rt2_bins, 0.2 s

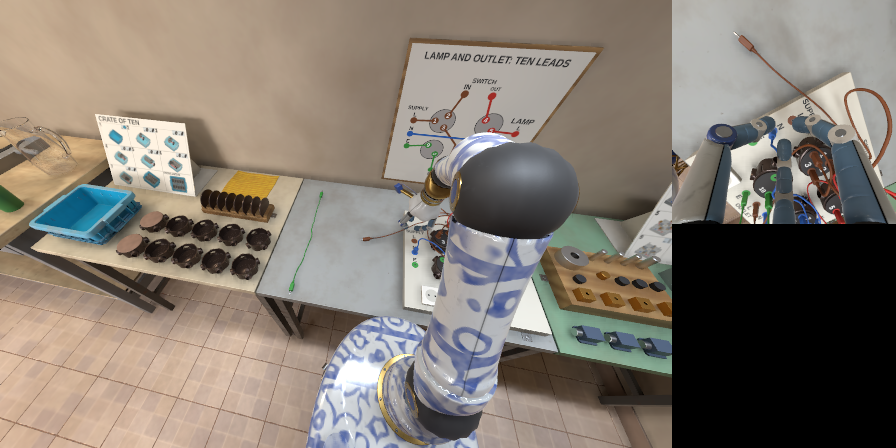R 511 14 141, 16 8 -98, 55 -83 2, 23, tips 0 -20 146, 17 10 147, -17 10 147. Base. Head 12 52. Camera 14 166 716, 61 12 -78, 20 -98 0

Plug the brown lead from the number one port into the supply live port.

0 133 153 109 171 164 119 212 128 128 128 128 128 128 128 128 128 128 128 128 128 128
